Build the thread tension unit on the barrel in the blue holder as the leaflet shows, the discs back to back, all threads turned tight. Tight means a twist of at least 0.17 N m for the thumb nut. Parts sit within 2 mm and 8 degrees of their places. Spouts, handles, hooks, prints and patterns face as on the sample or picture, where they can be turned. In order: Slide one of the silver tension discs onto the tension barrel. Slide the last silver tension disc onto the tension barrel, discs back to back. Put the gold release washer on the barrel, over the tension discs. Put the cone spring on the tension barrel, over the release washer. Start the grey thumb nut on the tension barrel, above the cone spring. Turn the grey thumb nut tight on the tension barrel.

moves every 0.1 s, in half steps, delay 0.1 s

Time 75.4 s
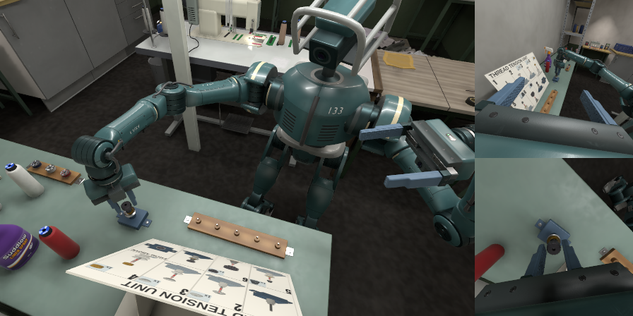C548 R427651336499600500577500564032e453609406 L564579322402520500501507600110e643638320

R500500500500388500500
R501500498499388502500
R500500500500388500500
R500502500500390500500
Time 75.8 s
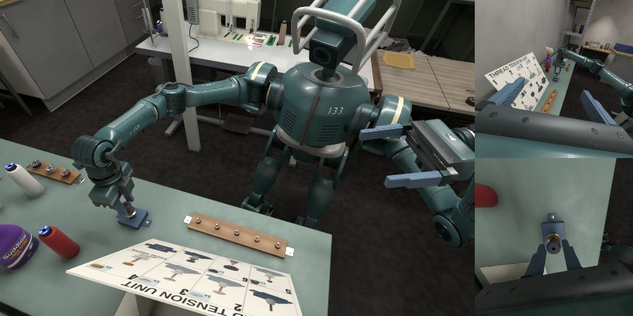C548 R427651336499600500504500600032e453609406 L564579322402520500501507600110e643638320

R500502500498390499500
R500500500498388499500
R500500500500390500500
R500500500499390502500
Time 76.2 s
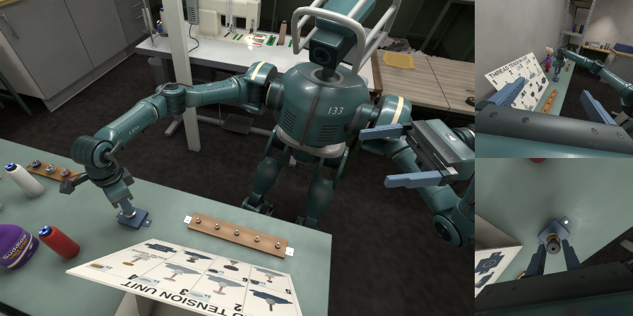C548 R427651336500600501429500570032e453609405 L564579322402520500501507600110e643638320

R500500500498388499500
R500500500498390499500
R500500500500390500500
R500500500500390500500
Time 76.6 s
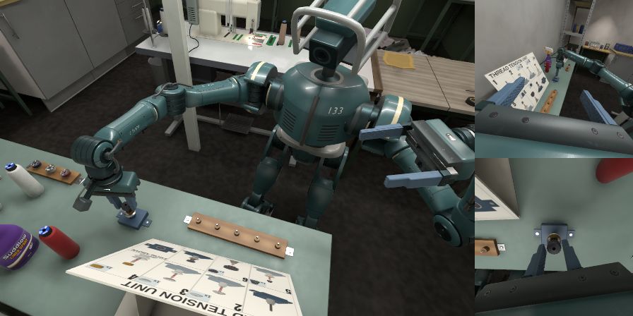C548 R427651336500600500400500494032e453609405 L564579322402520500501507600110e643638320

R500500500500388500500
R500500500498388499500
R500500500498390499500
R500502500500390500500
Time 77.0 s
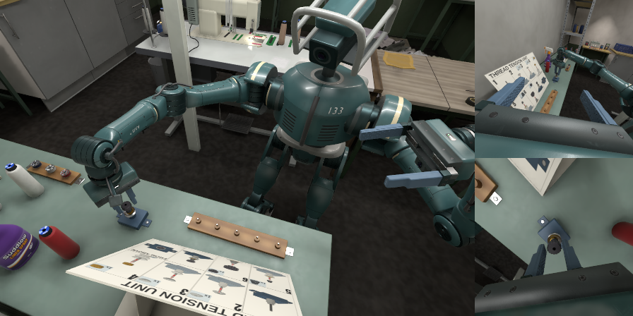C548 R427651337500600500438500422032e453610405 L564579322402520500501507600110e643638320

R500502500500390500500
R500500500500390500500
R500500500498390499500
R500500500498390499500
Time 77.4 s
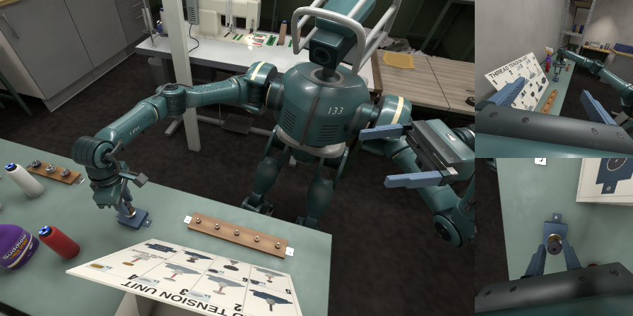C548 R427651336499600501516501401032e453610405 L564579322402520500501507600110e643638320

R500500500500388500500e501490498
R500500500500390500500
R500498500500414500500
R500500500500458500500
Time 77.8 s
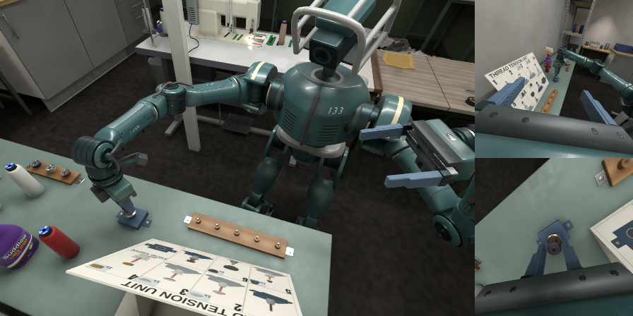C548 R427652336500600501578501438032e453609405 L564579322402520500501507600110e643638320

hold
hold
R500500500500502500490
hold
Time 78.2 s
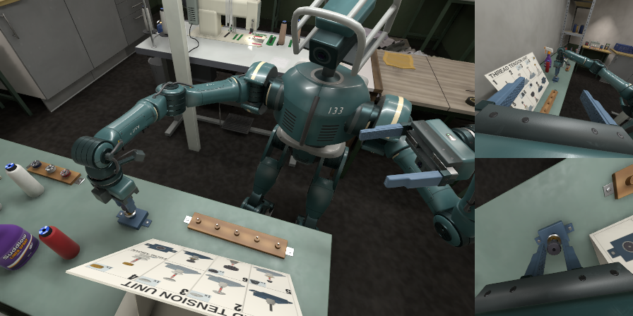C548 R427652336499600501588501453032e453609405 L564579322402520500501507600110e643638320

hold
hold
R500500500500524500500
R500500500500566500500
